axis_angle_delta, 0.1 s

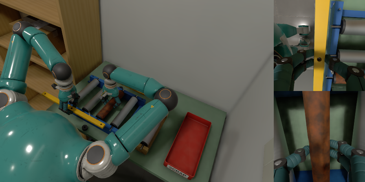R 432 -38 57, 0 0 -100, 0 100 0, 35, tips 0 -26 145, 12 26 146, -12 26 146. L 262 73 122, 1 1 -100, 100 1 1, 16, tips 0 17 144, 12 -16 146, -12 -16 146. Base. Camera -118 -433 861, 64 29 -71, 49 -87 9

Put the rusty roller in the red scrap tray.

right position: 0.0 0.0 0.5; gripper: 2.1; thumb: 0.0 2.5 -0.9; index: 0.0 -2.0 -0.7; middle: 0.0 -2.0 -0.7
left position: 0.0 0.0 0.1; gripper: 0.1; thumb: 0.0 -2.5 -1.3; index: 0.0 2.0 -0.9; middle: 0.0 2.1 -1.0
